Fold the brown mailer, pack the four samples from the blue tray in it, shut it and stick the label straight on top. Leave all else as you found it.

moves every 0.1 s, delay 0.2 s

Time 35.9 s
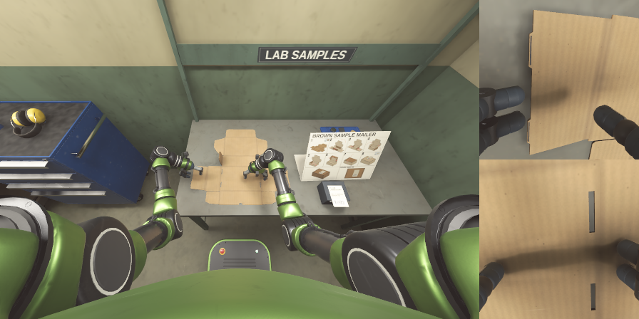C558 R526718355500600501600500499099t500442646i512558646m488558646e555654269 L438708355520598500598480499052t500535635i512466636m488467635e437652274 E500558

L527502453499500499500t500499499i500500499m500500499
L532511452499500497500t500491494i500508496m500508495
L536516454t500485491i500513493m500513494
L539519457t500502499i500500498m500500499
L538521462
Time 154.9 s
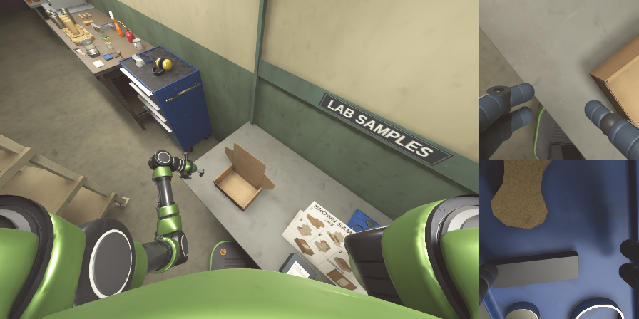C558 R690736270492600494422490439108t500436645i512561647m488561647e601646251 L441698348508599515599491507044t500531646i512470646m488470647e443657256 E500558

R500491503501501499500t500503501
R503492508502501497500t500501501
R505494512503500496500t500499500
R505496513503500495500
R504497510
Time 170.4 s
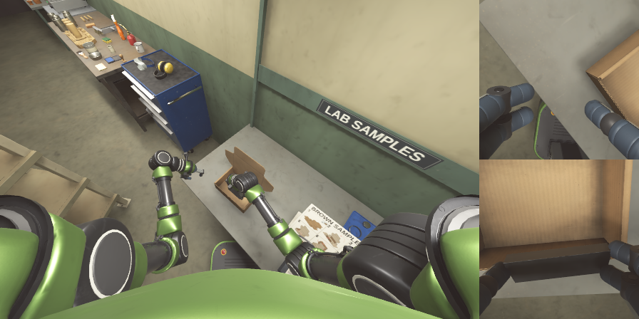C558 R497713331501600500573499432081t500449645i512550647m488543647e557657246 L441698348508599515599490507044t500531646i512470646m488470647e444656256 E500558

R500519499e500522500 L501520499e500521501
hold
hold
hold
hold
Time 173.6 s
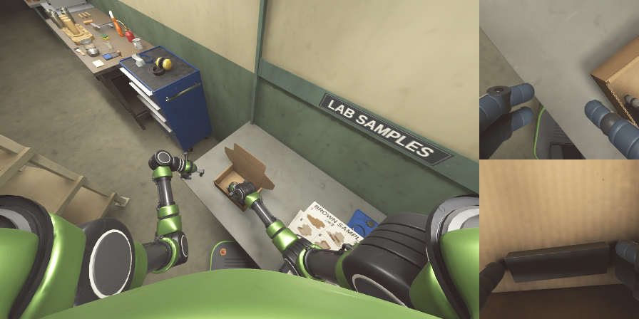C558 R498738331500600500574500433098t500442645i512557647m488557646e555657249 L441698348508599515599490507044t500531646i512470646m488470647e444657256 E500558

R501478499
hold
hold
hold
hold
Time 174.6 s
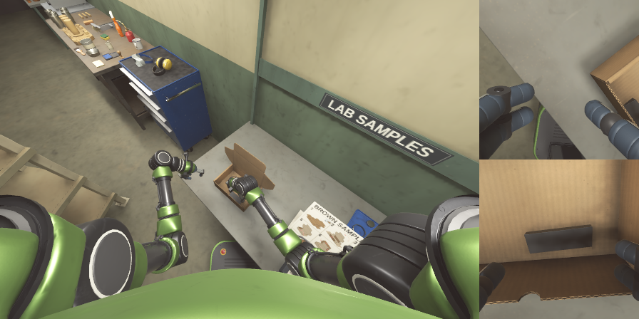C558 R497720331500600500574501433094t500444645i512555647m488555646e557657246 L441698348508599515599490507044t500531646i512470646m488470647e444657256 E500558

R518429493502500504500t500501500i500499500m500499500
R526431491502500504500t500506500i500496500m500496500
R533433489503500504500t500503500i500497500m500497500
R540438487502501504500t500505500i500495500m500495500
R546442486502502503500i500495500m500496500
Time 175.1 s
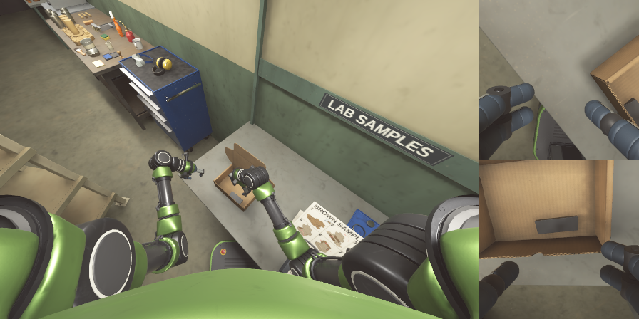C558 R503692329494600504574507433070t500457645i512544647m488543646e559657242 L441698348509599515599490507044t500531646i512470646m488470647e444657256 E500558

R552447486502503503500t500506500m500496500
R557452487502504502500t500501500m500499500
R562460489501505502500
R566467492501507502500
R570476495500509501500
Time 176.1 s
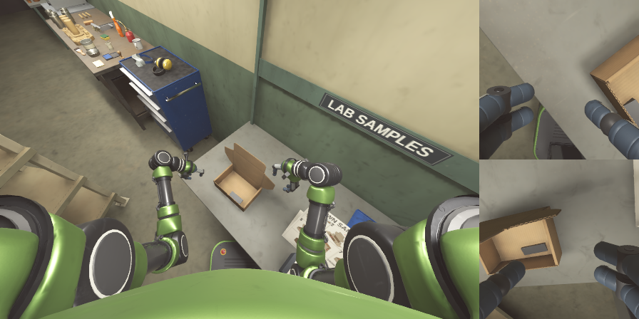C558 R551661323487599510560516422060t500461645i512538647m488538646e556657233 L441698348508599515599490507044t500531646i512470646m488470647e444657256 E500558

R575509494497516498500
R575511492497517498500
R575513489497517498500
R574514487497518498500
R573514485497518497500
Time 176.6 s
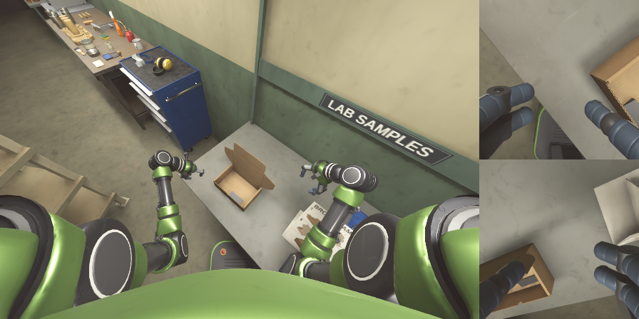C558 R577663322490599509545512412060t500461645i512538647m488538646e554657239 L441698348508599515599490507044t500531646i512470646m488470647e444657256 E500558

R573515482496518497500
R572516480496518497500
R571517477496519497500
R570519474496519497500
R568519472496520497500
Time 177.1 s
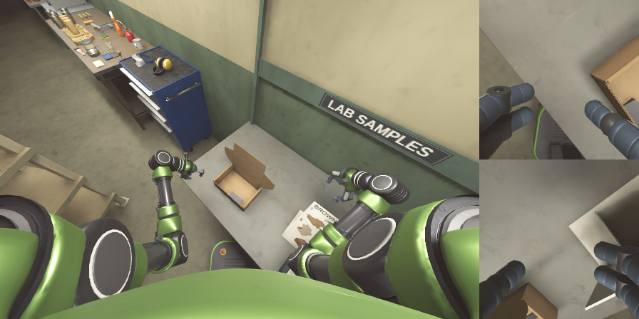C558 R609669315494600506520507402060t500461645i512538647m488538646e558657245 L441698348508599515599490507044t500531646i512470646m488470647e443657256 E500558

R567521469496520497500
R565521467496520497500
R564523465496520497500
R562524463496521496500
R561526461496522496500
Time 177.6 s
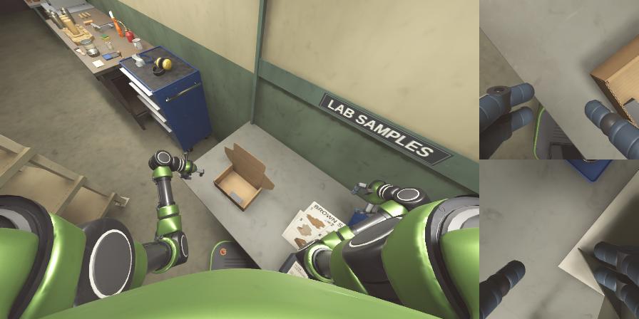C558 R636677303498600502493502400060t500461645i512538647m488538646e565657249 L441698348508599515599490507044t500531646i512470646m488470647e443657256 E500558

R559527459496523496500
R557529458496523496500
R555530457496523496500
R553532456496524495500
R552533456496525495500
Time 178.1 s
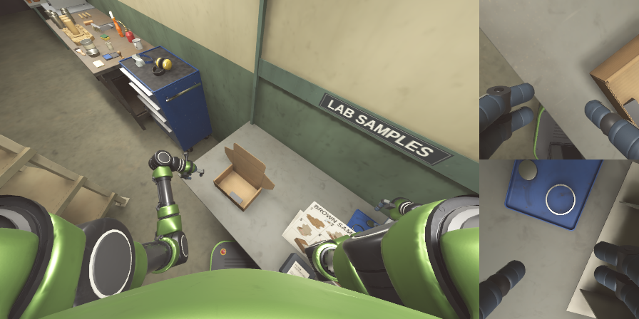C558 R660688288501600497463498407060t500461645i512538647m488538646e572656250 L441698348508599515599490507044t500531646i512470646m488470647e443657256 E500558

R550535457496525495500
R549536458496525495500
R548537459497525495500
R548537461497525495500
R549538462497525494500
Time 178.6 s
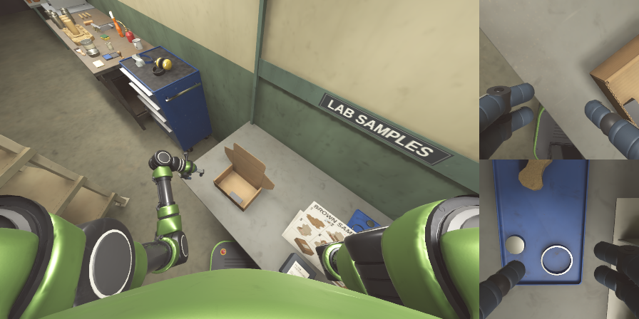C558 R680701271504599491434496425060t500461645i512538647m488538646e581654249 L441698348508599515599490507044t500531646i512470646m488470647e443657256 E500558

R551538464496525494500
R553539466496525494500
R551537469497523495500
R537526478498516496500
R520514488499509497500
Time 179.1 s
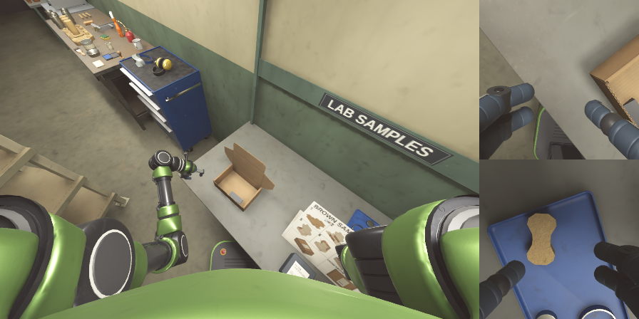C558 R698715258506599485414498449060t500461645i512538647m488538646e595650249 L441698348508599515599490507044t500531646i512470646m488470647e443657256 E500558

hold
R501500498
hold
hold
R496509506498500500500t500505500i500495500m500495500
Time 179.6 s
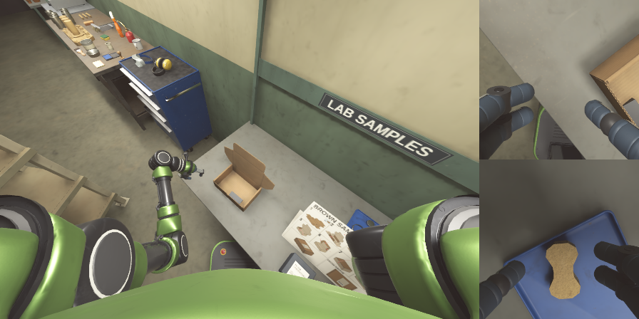C558 R708722253507598483408500462060t500461645i512538647m488538646e604645249 L441698348508599515599491507044t500531646i512470646m488470647e443657256 E500558

R493519513497500501500
R491527517496499501500t500505500i500495500m500495500
R491529515497499501500t500505500i500495500m500495500
R494529509t500502500i500498500m500499500
R496528503499500500500t500507499i500494499m500495499
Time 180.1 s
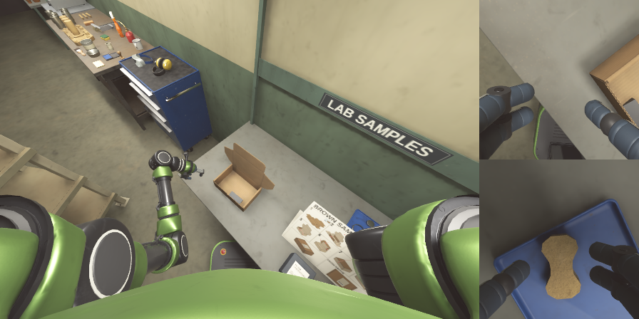C558 R706728256506598480408498462051t500466645i512534647m488534646e605644251 L441698348508599515599491507044t500531646i512470646m488470647e443657257 E500558

R499524500t500502500i500498500m500498500
R499519499t500508498i500494499m500494499
R499511499t500498500i500501500m500500501
Ri500501500
Rt500496501
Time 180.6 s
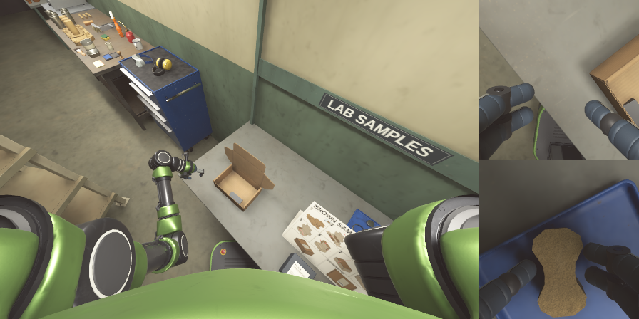C558 R705738258506597478408497462041t500471645i512529646m488530646e612639253 L441698348508599515599491507044t500531646i512470646m488470647e443657256 E500558

Rt500503500i500496500m500496500
Rt500504500m500495500
hold
Rt500504500i500496500m500496500
Rt500504500i500496500m500496500
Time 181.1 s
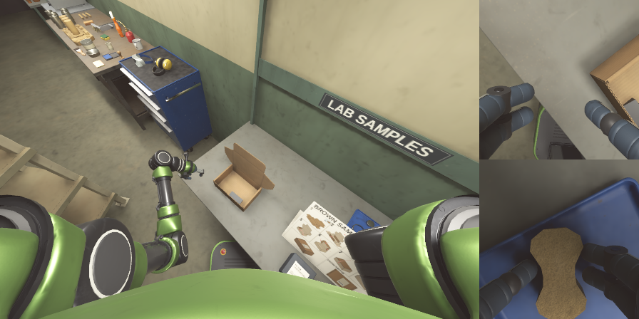C558 R705739258506597478408497461037t500473645i512526646m488527646e613639253 L441698348508599515599491507044t500531646i512470646m488470647e443657256 E500558

Ri500496500m500496500
Rt500504500i500496500m500496500
Rt500504500i500499500m500496500
Rt500499500i500501500m500496500
Rm500496500
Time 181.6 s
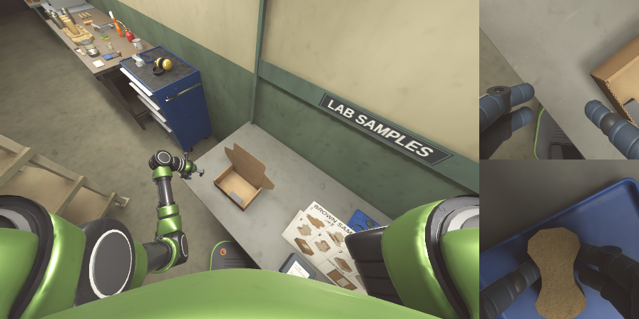C558 R705739258506597478408497461029t500477645i512523647m488524646e613638253 L441698348508599515599491507044t500531646i512470646m488470647e443657256 E500558

Rt500502500i500497500m500499500
Rt500509498i500493499m500495499
Rt500515496i500489497m500491498
Rt500515495i500488496m500489497
Ri500487496m500488497
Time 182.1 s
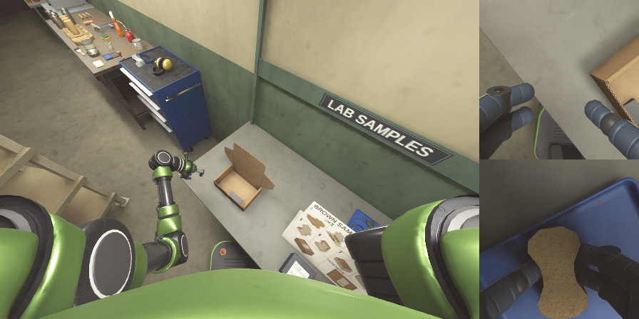C558 R705739258506597478408497461026t500479645i512522647m488522646e613639253 L441698348508599515599491507044t500531646i512470646m488470647e443657256 E500558

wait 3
R500495499
R500489499
R500477499t500511496i500488496m500490497
R499468499t500509497i500490497m500492498
R498471499
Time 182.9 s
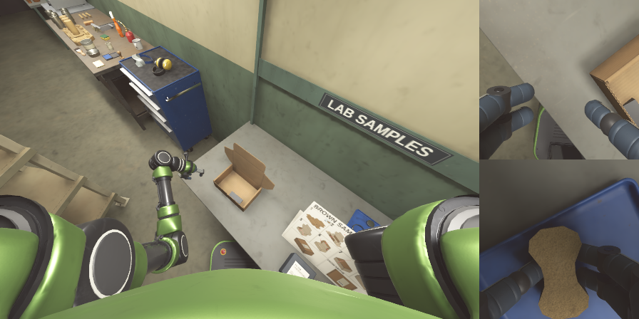C558 R705739258506597478408497461024t500480645i512522647m488521646e612639253 L441698348508599515599491507044t500531646i512470646m488470647e443657256 E500558

Rt500511496i500489497m500491497
Rt500512496i500488497m500490497
Rt500514495i500487496m500489496
hold
hold
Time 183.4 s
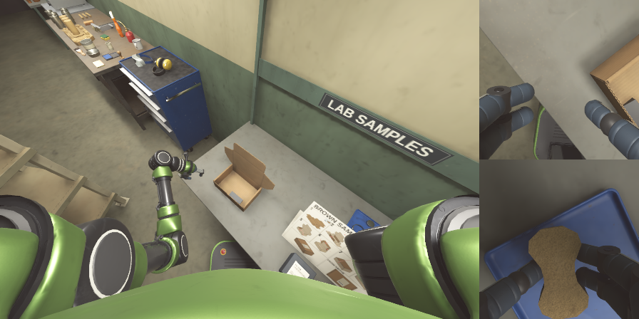C558 R705730258506597478408497461024t500480645i512522647m488521646e606644252 L441698348508599515599491507044t500531646i512470646m488470647e443657256 E500558

R499474501501493500500
R497451503501486499500
R497432507502479499500
R495429511502476498500
R494431517502475498500
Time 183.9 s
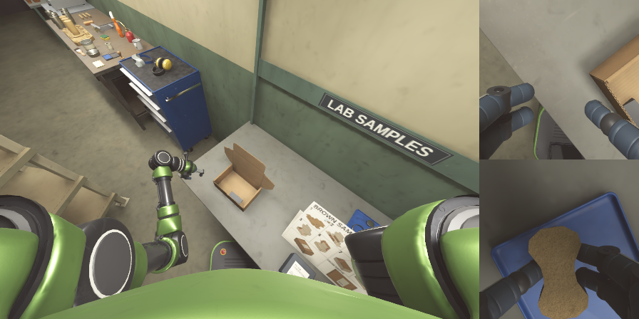C558 R705727258507597479409497459024t500480645i512522647m488521646e602645251 L441698348508599515599491507044t500531646i512470646m488470647e443657256 E500558

R491437523502474498500
R485443529501474498500
R477448535501474498500
R467454539500475498500
R457460542500476498500
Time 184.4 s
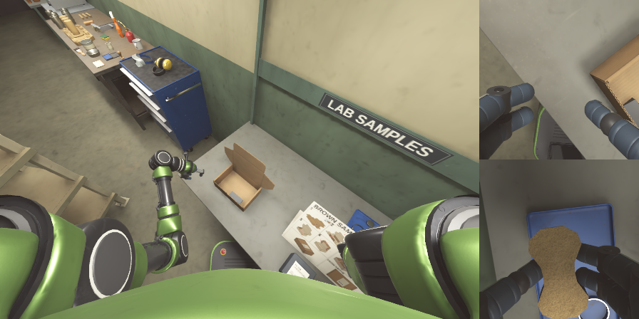C558 R703698266517597485430501429024t500480645i512521647m488521646e596649250 L441698348508599515599491507044t500531646i512470646m488470647e443657256 E500558

R449467543499478498500
R443472543499479498500
R439478541499481498500
R437482540499483498500
R435485538499485498500
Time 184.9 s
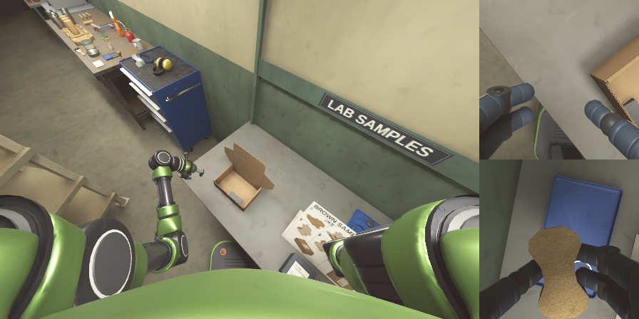C558 R687682283524597491457503410024t500480645i512521647m488521646e585653252 L441698348508599515599491507044t500531646i512470646m488470647e443657256 E500558

R433487536499486498500
R431489534498486499500
R430491532498487499500
R430492530498488499500
R429493529498488498500
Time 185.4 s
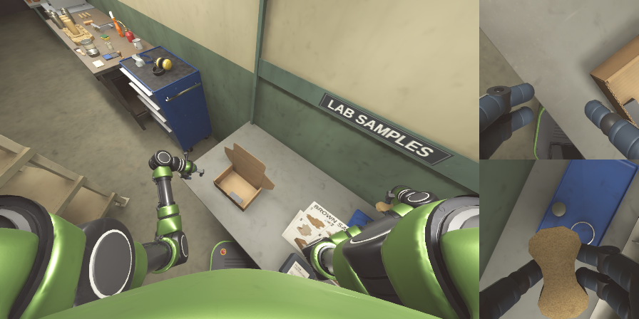C558 R664676297529595495476502403024t500480645i512521647m488521646e569657250 L441698348508599515599491507044t500531646i512470646m488470647e443657256 E500558

R429493527498488498500
R428494525498488498500
R427494523498489499500
R427495522498490499500
R427495520497490499500
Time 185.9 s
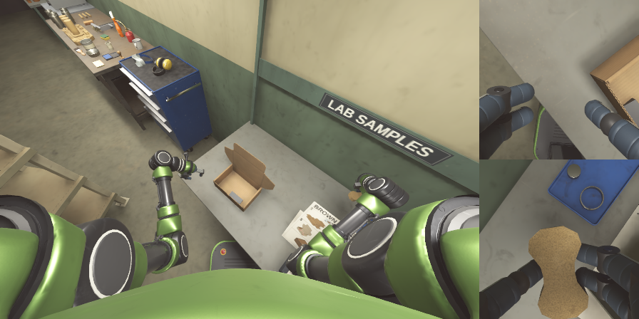C558 R633673311533594497495499400024t500480645i512521647m488521646e555657243 L441698348508599515599491507044t500531646i512470646m488470647e443657256 E500558

R426496518497490498500
R426497516497489498500
R425497514498489498500
R425496512498489498500
R424496510498489498500
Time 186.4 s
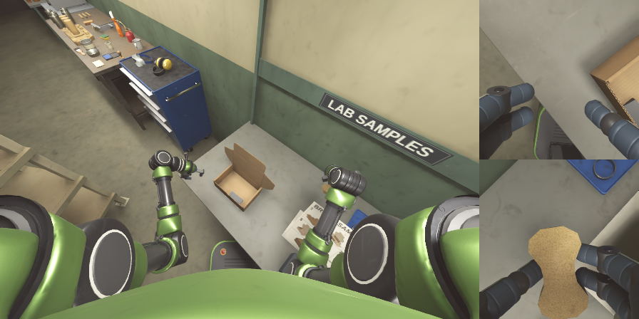C558 R604671319537593498509494401024t500480645i512521647m488521646e552657233 L441698348508599515599491507044t500531646i512470646m488470647e444657256 E500558

R424496508498489498500
R424496507497489498500
R424496505497488499500
R424496504497488499500
R423497503497487499500
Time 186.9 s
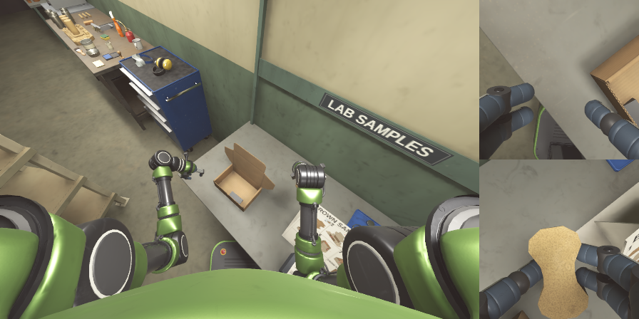C558 R577670323540591500522491403024t500480645i512521647m488521646e558656230 L441698348508599515599491507044t500531646i512470646m488470647e444657256 E500558

R423497502497487500500
R423499503497486500500
R424502505497485502500
R427510511497484503500
R430517516497484505500
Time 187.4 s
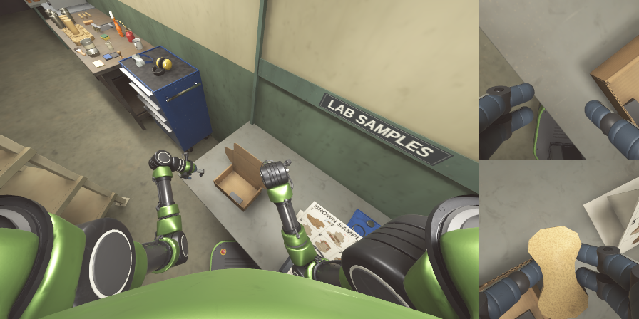C558 R543668325542590504540485410024t500480645i512521647m488521646e560657239 L441698348508599515599491507044t500531646i512470646m488470647e444657256 E500558

R437527524497485506500
R444536530498487508500
R453545534499488509500
R460552534499489509500
R469558531500491510500
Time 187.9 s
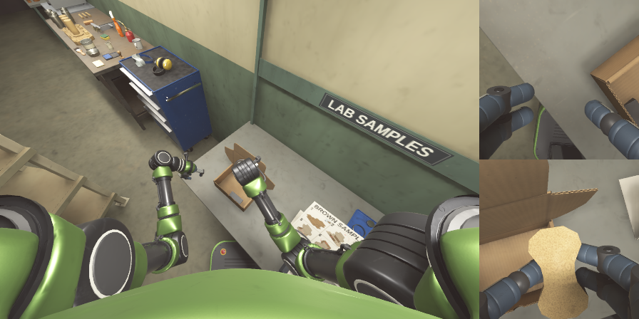C558 R516676333537593509559485421024t500480645i512521647m488521646e553657251 L441698348508599515599490507044t500531646i512470646m488470647e444657256 E500558

R476564527500492510500
R485569520501492510500
R491569513502493509500
R497551507502495507500
R500529502
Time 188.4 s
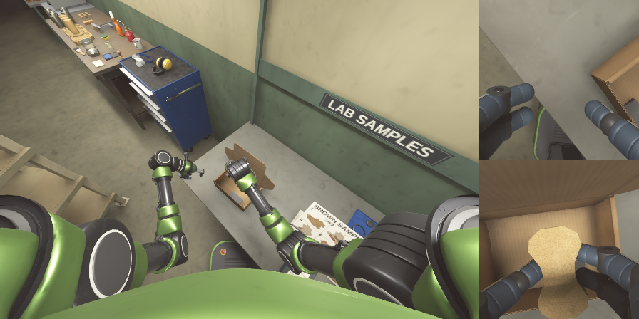C558 R503699345524596512570491430024t500480645i512521647m488521646e550657255 L441698347508599515599490507044t500531646i512470646m488470647e444657256 E500558

hold
R501503500
hold
hold
R501514500
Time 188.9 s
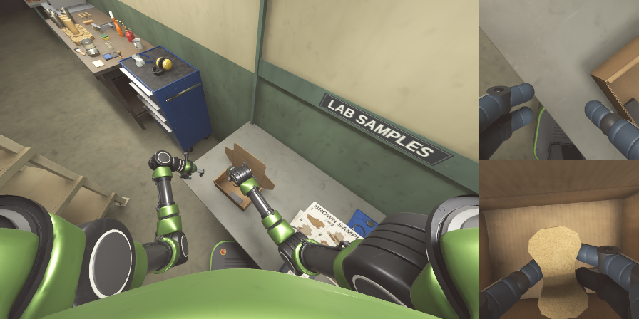C558 R501712347518597514574496433024t500480645i512521647m488521646e551657254 L441698347508599515599490507044t500531646i512470646m488470647e444657256 E500558

R501530500
R501546499
R501553499
R501551498
R501546498
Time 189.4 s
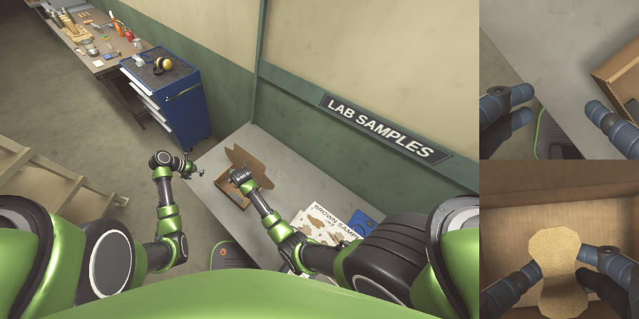C558 R502720347518597514574497433024t500480645i512521647m488521646e551657255 L441698348508599515599490507044t500531646i512470646m488470647e444657256 E500558

R500534499
R500524499t500510497i500490497m500492498
Rt500503499i500496499m500497499
Rt500499500i500501500m500501500
R501501499t500498500i500502500m500502500
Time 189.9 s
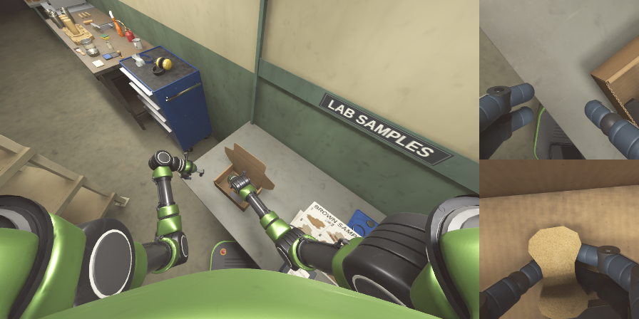C558 R502738347518597514574496433024t500480645i512522647m488521646e549656258 L441698347508599515599490507044t500531646i512470646m488470647e444657256 E500558

Rt500497500i500504500m500503500
Rt500496500i500504500m500504500
Rt500495500i500504500m500505500
Rm500503500
Rt500497500m500502500
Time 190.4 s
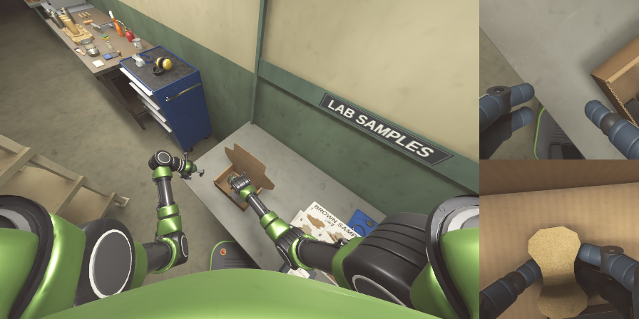C558 R502739347518597515574497433031t500476645i512525647m488524646e549656258 L441698347508599515599490507044t500531646i512470646m488470647e444657256 E500558

R500499499
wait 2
R500492499
R501483499
R501467499
R501454499
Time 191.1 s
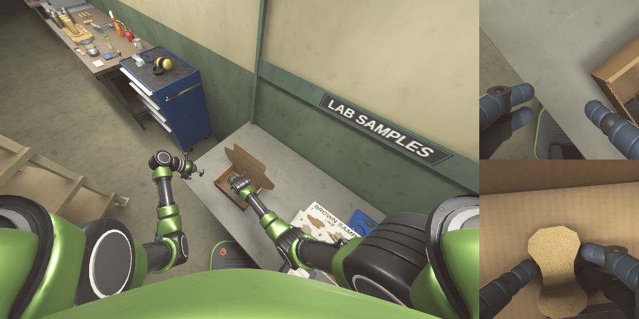C558 R502739347518597514574497433039t500472645i512528647m488527646e549656258 L441698347508599515599490507044t500531646i512470646m488470647e444657256 E500558

R500445500
R500440499501500500500t500496500i500504500m500505500
R501438498506497502500t500487500i500513500m500513500
R503436496513494504500t500480500i500520500m500520500
R505434494519491505500
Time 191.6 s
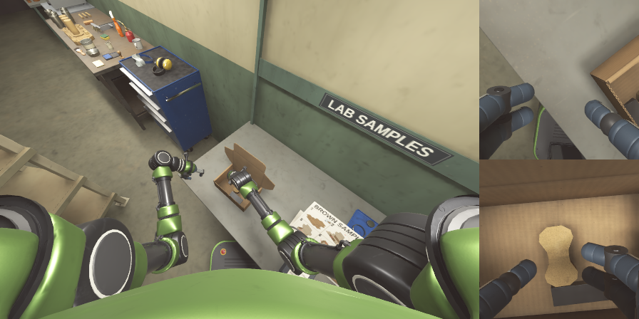C558 R501724347517597515574497433039t500471645i512528647m488527646e551657254 L441698347508599515599490507044t500531646i512470646m488470647e444657256 E500558

R507433491522490505500
R510432489523489504500
R512433487522489503500
R515434485522488501500
R517435485522487499500
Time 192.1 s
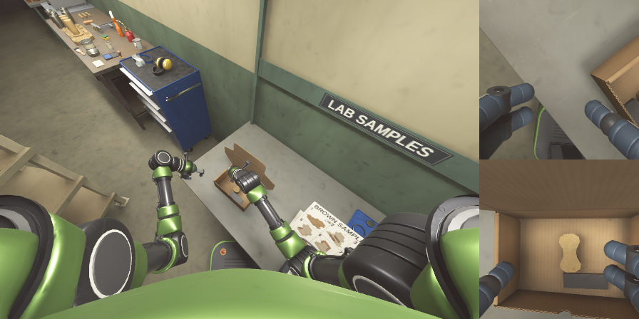C558 R503698346510593536580514441078t500452645i512547647m488547646e559657242 L441698347509599515599490507044t500531646i512470646m488470647e444657256 E500558

R520437486522487496500
R521439488521487494500
R523445492519487490500
R523451496517487487500
R524459503515487484500
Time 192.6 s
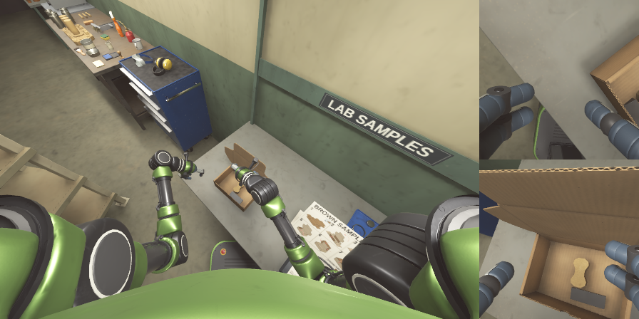C558 R510669341501576565589529465079t500451645i512548647m488547646e568655228 L441698348508599515599490507044t500531646i512470646m488470647e444657256 E500558

R524467507513488484500
R518478507509492488500
R510488503505495493500
hold
hold
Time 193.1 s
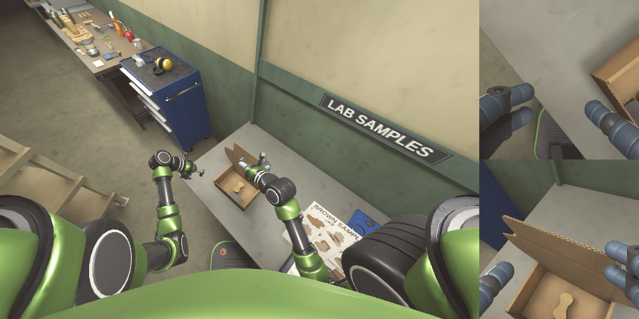C558 R518653342501562578597517485080t500451645i512548647m488547646e567654223 L441698348508599515599490507044t500531646i512470646m488470647e444657257 E500558

hold
hold
R510497505501497493500
R520494510503494486500
R531493515504492480500
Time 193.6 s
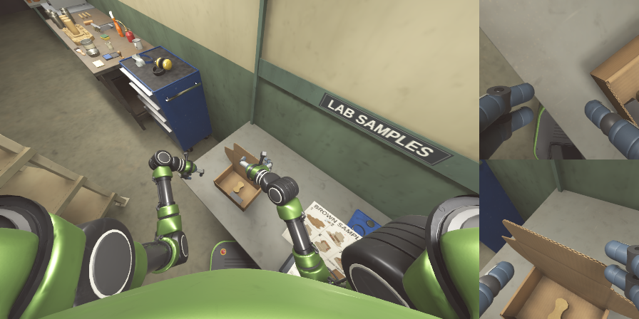C558 R520651342502560580598513488080t500451645i512548647m488547646e567654223 L441698348508599515599490507044t500531646i512470646m488470647e444657256 E500558

R536496515504491477500
R540501514502492476500
R543505513500492476500
R547508511499493476500
R551510509498494476500
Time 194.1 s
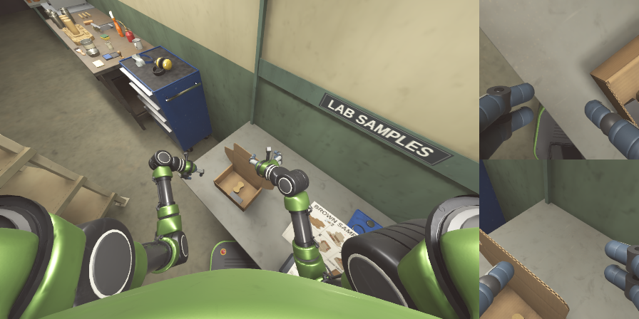C558 R532650348509555583599485499080t500451645i512548647m488547646e562655226 L441698348508599515599490507044t500531646i512470646m488470647e444657256 E500558

R554512506497494476500
R557514503496495475500
R560515500495495475500
R562517497493496476500
R564518494492497476500
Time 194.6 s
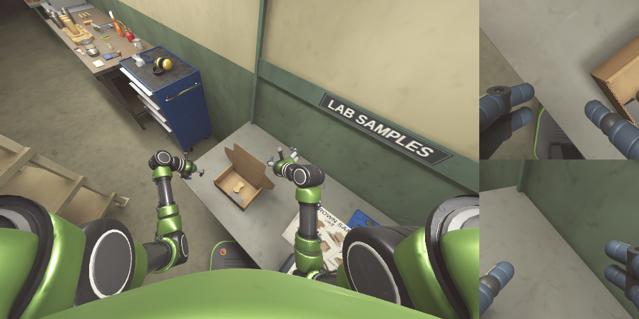C558 R554655352519553583588454509080t500451645i512548647m488547646e557656230 L441698348508599515599490507044t500531646i512470646m488470647e444657256 E500558

R566520491490497477500
R567521488489497477500
R567522484487497478500
R567522480486498479500
R566523476484498480500
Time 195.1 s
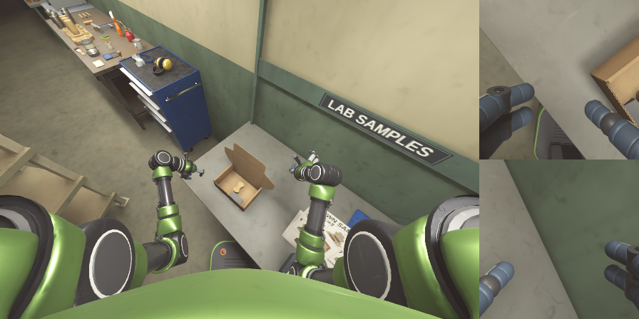C558 R580663349532554578568430521080t500451645i512548647m488547646e555657233 L441698348508599515599490507044t500531646i512470646m488470647e444657256 E500558

R565524473483498482500
R563525470482497483500
R561526466481497485500
R559526463480497486500
R557527459478496489500
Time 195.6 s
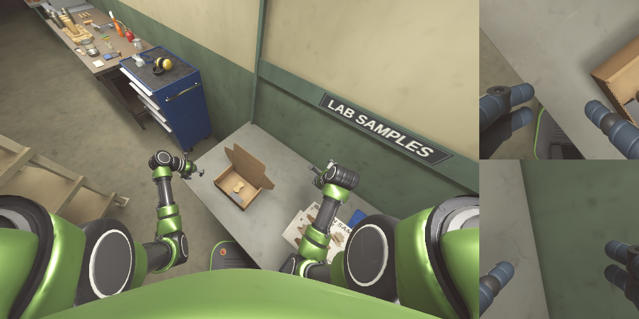C558 R607673339543561567547422541080t500451645i512548647m488547646e554657238 L441698348508599515599490507044t500531646i512470646m488470647e444657256 E500558

R554528457477496490500
R551530455476495493500
R548532454476494495500
R544532453476493498500
R541533452476493500500
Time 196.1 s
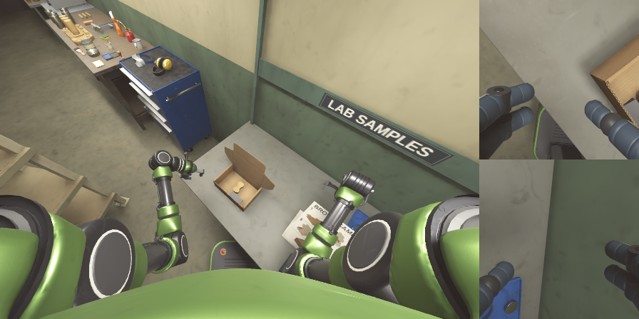C558 R629684322547572550533432566080t500451645i512548647m488547646e555657242 L441698348508599515599490507044t500531646i512470646m488470647e443657256 E500558

R537533453477492503500
R535534455477492505500
R532534458478491508500
R530534461479490510500
R528533464480489512500
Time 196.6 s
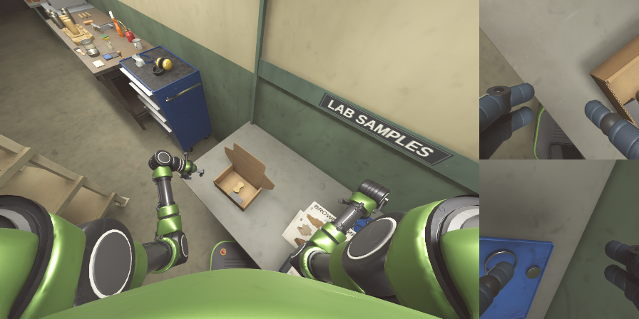C558 R644699303540587530525458587080t500451645i512548647m488547646e560657247 L441698348508599515599490507044t500531646i512470646m488470647e443657256 E500558

R527533467482489513500
R527532470484489515500
R527532473485489516500
R528531476487489518500
R526529479488489518500
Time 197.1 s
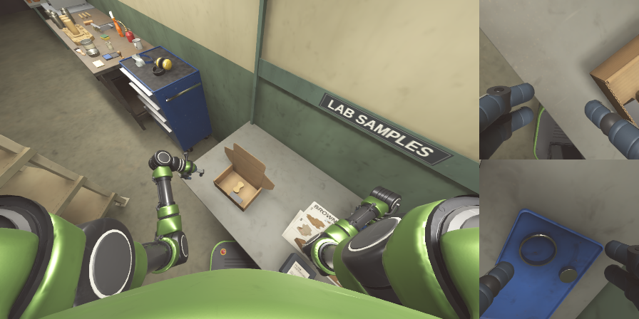C558 R655713289520597511516486598080t500451645i512548647m488547646e572656254 L441698348508599515599490507044t500531646i512470646m488470647e443657256 E500558

R519520485492492513500
hold
hold
hold
hold
